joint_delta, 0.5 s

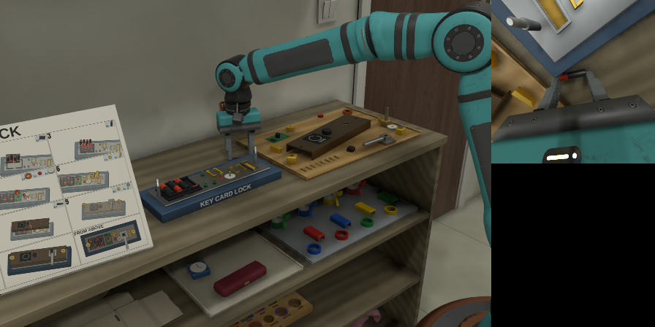R joints -5 15 93 0 71 46, 796 68 22, 0 0 -100, 65 76 0, 49. Base. Camera 32 1051 592, 54 -72 -43, -81 -59 -4

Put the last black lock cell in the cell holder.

R494490454499557529489 B500500500
